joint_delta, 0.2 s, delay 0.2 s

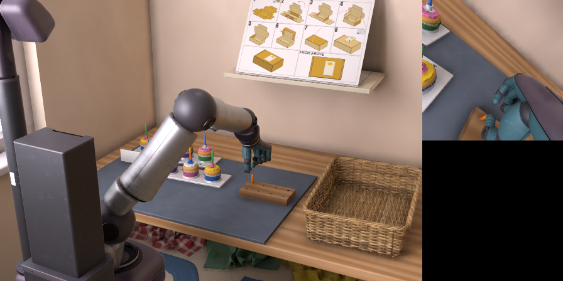R joints 59 37 58 94 -37 30 6, 604 -123 74, 1 1 -100, 100 6 1, 9, tips 18 30 106, 18 64 107, 6 44 74, -10 40 66, -22 39 60. Torso joints 521. Camera -892 -821 830, 81 46 -37, 49 -87 -2

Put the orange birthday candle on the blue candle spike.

R508506500500497503492500t500500500i500500500m500500500l501500499
